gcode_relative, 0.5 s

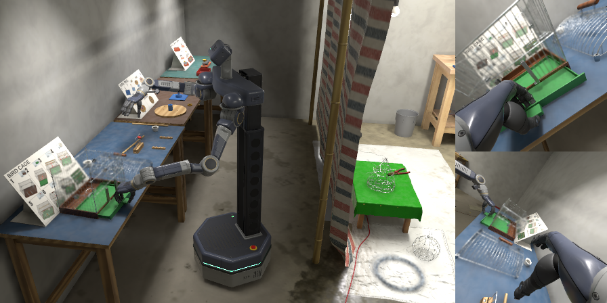R 522 -320 259, 31 28 -91, 67 61 42, 96, tips 15 -12 123, 21 106 124, 4 106 125, -13 107 122, -28 104 102. L 676 243 34, 12 -18 -98, -80 57 -20, 24, tips 15 -27 125, 21 -66 126, 4 -66 126, -13 -67 121, -28 -61 109. Base. Camera 801 2025 1185, -32 -83 -46, -93 36 -1

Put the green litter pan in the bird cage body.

T2 G91 G1 X-0.3 Y0.2 Z-0.3 A0.2 B0.3 C-0.1 S43.1
T2 M100 (thumb) -0.8 13.4 0.8
T2 M100 (index) -0.2 -13.6 0.7
T2 M100 (middle) -0.1 -10.4 0.4
T2 M100 (ring) -0.1 -10.0 0.2
T2 M100 (little) -0.6 -16.4 0.0
